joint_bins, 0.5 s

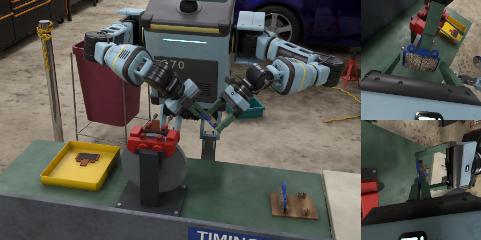R joints 116 8 -97 70 -43 61 26, 488 125 309, -28 64 -71, -30 64 70, 5. L joints 94 63 -73 122 92 -51 -9, 471 162 284, 31 -64 -70, -90 -43 0, 102. Torso joints 462. Base. Camera 1724 270 932, -87 -15 -46, -19 98 2

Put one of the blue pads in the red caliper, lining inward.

128 128 128 128 128 128 128 0 132 141 136 132 146 120 116 235 128 128 128 128
